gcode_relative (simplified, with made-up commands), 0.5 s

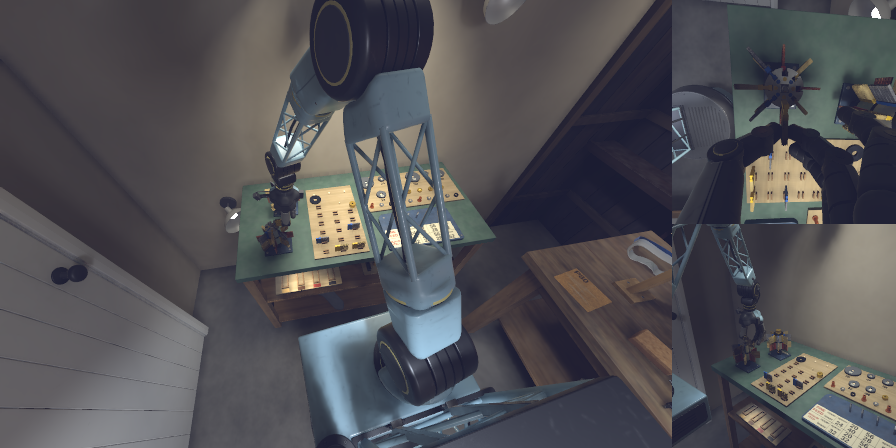R 637 216 180, 7 13 -99, 99 -9 6, 3, tips 0 -14 176, 30 79 178, 0 13 178, -30 19 178. Camera 13 184 903, 60 -16 -79, -26 -96 0

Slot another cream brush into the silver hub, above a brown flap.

G91 G1 X-0.4 Y0.8 Z-6.3 A0.0 B0.0 C0.0 S0.0
